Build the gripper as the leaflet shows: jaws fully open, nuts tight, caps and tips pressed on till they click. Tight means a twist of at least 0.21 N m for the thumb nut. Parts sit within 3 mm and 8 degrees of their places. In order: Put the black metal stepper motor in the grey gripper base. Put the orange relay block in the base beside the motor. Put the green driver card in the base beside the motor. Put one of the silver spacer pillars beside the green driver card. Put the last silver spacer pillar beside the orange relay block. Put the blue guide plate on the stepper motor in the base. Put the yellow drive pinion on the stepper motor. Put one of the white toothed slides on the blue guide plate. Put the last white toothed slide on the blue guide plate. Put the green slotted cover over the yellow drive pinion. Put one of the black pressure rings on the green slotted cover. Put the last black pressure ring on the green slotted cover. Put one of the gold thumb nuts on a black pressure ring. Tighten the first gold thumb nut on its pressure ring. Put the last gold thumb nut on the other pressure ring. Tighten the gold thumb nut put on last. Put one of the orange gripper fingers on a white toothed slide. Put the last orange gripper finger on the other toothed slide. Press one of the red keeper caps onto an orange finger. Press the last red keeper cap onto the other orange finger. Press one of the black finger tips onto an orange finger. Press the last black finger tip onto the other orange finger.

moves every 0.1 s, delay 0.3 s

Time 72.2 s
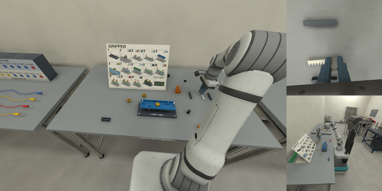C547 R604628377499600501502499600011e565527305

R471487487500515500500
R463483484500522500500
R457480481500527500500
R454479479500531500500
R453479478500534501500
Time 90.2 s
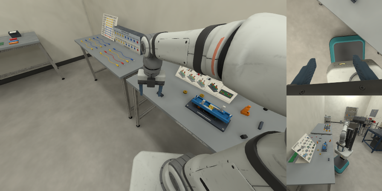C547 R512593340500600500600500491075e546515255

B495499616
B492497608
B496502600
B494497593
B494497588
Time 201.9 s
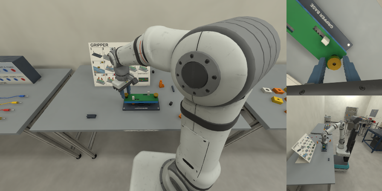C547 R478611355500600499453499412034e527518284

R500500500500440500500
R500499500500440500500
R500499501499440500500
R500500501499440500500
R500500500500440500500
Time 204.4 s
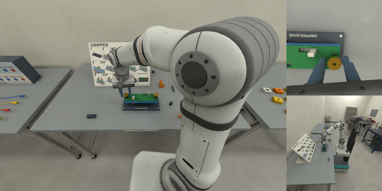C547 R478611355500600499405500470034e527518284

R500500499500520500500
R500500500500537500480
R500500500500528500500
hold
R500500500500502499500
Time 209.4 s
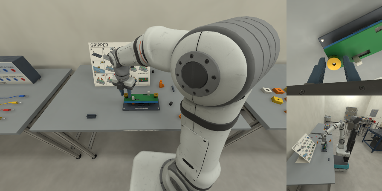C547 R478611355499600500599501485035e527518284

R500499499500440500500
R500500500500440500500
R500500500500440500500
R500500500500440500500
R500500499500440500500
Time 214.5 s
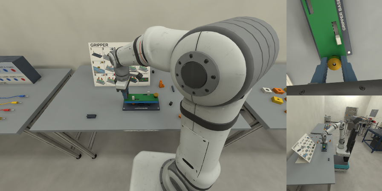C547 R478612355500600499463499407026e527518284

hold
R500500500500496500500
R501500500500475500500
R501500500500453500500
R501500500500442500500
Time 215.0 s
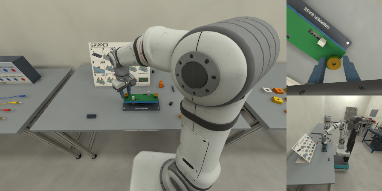C547 R478612355499600499429499430034e527518284

R500500500500440500500
R500500500500440500500
R500499500500440500500
R500499501500440500500
R500500501500440500500
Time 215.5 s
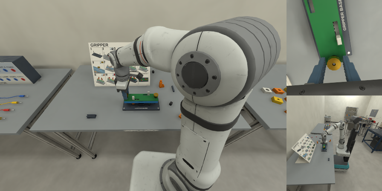C547 R478612355500600500510500401034e527518284

R500500500500440500500
R499500500500440500500
R499500500500440499500
R500500500500440499500
R500500500500440500500
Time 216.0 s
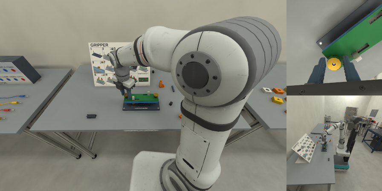C547 R478612355499600500594501465034e527518284

R500500500500440500500
R500500500500440500500
R499500499500440500500
R500499499500440500500
R500499500500440499500
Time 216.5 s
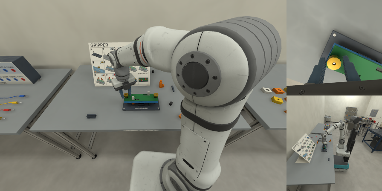C547 R478612355499600500573500568034e527518284

R500500500500440499500
R500500500500440500500
R500500499500440500500
R500500499500440500500
R500500500500440500500
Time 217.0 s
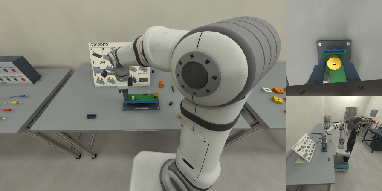C547 R478612355499600500472500596034e527518284

R501500500500440500500
R501500500500440500500
R500500500500444500500
R500499500500465500500
R500499500500487500500
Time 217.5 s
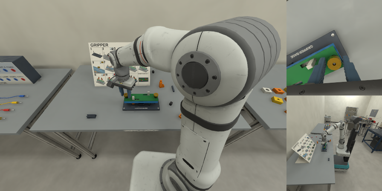C547 R478612355499600500402499518034e527518284

hold
hold
R500500500500500500480
hold
hold
hold
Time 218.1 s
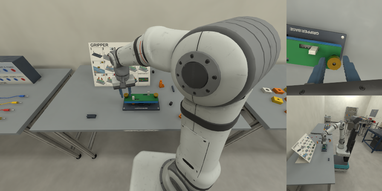C547 R478611355499600499403499475034e527518284

hold
hold
R500500500500504500500
R500500500500525500500
R500500500500547500500
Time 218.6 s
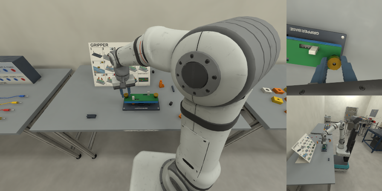C547 R478612355499600499403499476026e527518284

R500500500500558500500
R500500500500560500500
R500500500500560500500
R500500500500560500500
R500500500500560500500
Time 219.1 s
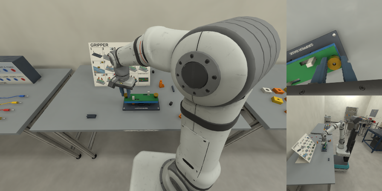C547 R478612355499600499414500552026e527518284

R500500500500560500500
R500500500500560500500
R501500500500560500500
R501500500500560500500
R501500500500560500500
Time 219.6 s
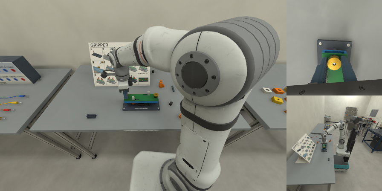C547 R478612355499600500508500600026e527518284

R501500500500560500500
R501500499500560500500
R501500499500560500500
R501500499500560500500
R501500499500560500500
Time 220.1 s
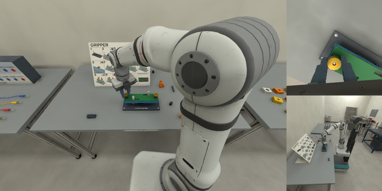C547 R478612355499600500593501538026e527518284

R501500499500560500500
R501500499500561500500
R500500499500561500500
R500500499500561500500
R501500499500561500500
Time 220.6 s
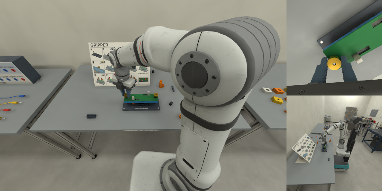C547 R478612355500600500575500434026e527518284

R501500499500560500500
R500500499500561500500
R500500499500561500500
R500500499500557500500
R500500499500537500500
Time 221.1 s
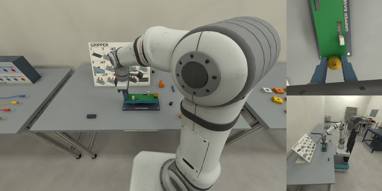C547 R478612355500600499475499403027e527518284

R500500500500514500500
hold
hold
R500500500500501500510
R500500500500501500509
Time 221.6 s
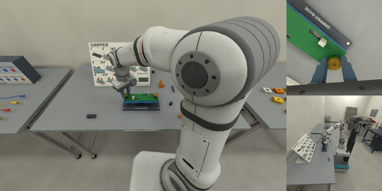C547 R478612355500600499429499430026e527518284

hold
hold
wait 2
R500499500500489500500
R500499500500470500500
R500500500500457500500
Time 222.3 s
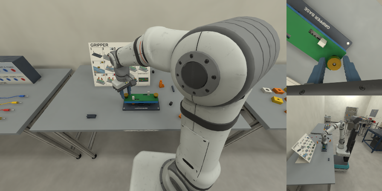C547 R478612355500600499428499430035e527518284

R500500500500453500500
R500500500500452500500
R500500500500452500500
R500500500500463500480
R500500500500482500500
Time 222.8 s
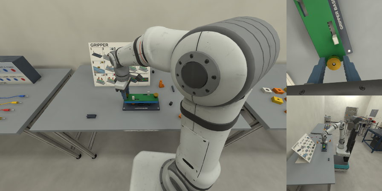C547 R478612355500600500493500400035e527518284

R500500500500495500500
hold
hold
hold
R500500499499512500500
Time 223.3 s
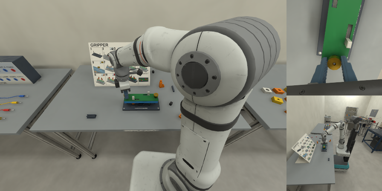C547 R478612355500600500527500404026e527518284

R500500499500533500500
R501500499500550500500
R501500499500556500500
R500500499500544500500
R500499499500523500500
hold
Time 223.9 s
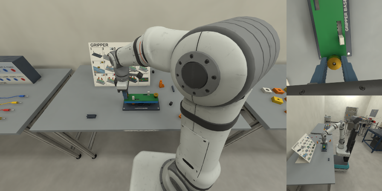C547 R478612355500600500467499406027e527518284

hold
R500499500500500500510
R500499500500500500508
hold
R500500500
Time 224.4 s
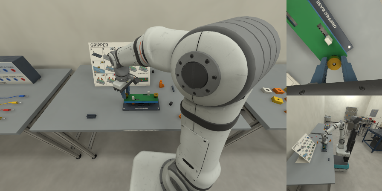C547 R478612355500600500449500414027e527518284

R500498500
R500487499
R500473499500500500503
R500459499
R500451500
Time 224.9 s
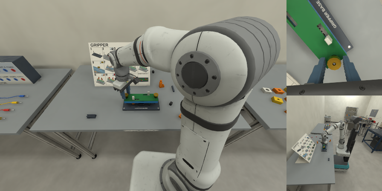C547 R478610355500600500449499414035e528518283

R500446500
R500444500
R501443500500497500500
R502445504499494500500
R505453517499492500500
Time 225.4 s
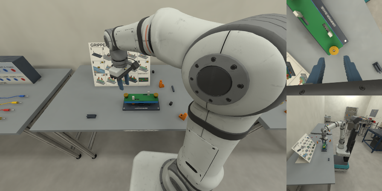C547 R478587355499600500449500414038e531517279

R508465532500491499500
R512484545500490499500
R514500552500489500500
R515510556500489500500
R516513555500488500500
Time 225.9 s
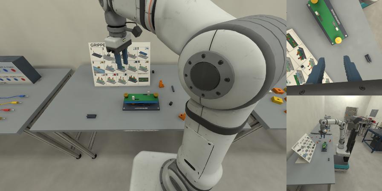C547 R481562364500600500461500408038e527519288

R523514550500488500500
R532514543500488500500
R542513530501488499500
R550512517501489499500
R554511507501489500500
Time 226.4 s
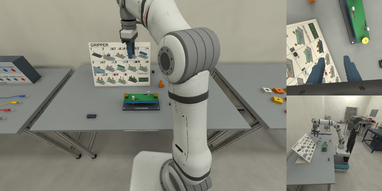C547 R491568391499600499481499402038e525528308

R556512502500488500500
R555514500500489500500
R552519500500489500500
R542531500500489499500
R530543500500490499500
